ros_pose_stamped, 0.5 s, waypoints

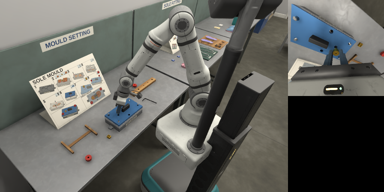R 355 310 102, 14 15 -98, -73 69 0, 21. Base. Camera -323 750 885, 56 -52 -64, -64 -77 6
pose: {position: {x: 0.3551, y: 0.3102, z: 0.1015}, orientation: {x: -0.393, y: 0.914, z: 0.040, w: 0.095}}
gripper: {position: 0.0208}
base: {forward: 0.0000, left: 0.0000, turn_left: 0.000}

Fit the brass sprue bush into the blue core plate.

pose: {position: {x: 0.3545, y: 0.3100, z: 0.0856}, orientation: {x: -0.393, y: 0.914, z: 0.040, w: 0.095}}
gripper: {position: 0.0000}
base: {forward: 0.0001, left: 0.0000, turn_left: 0.000}
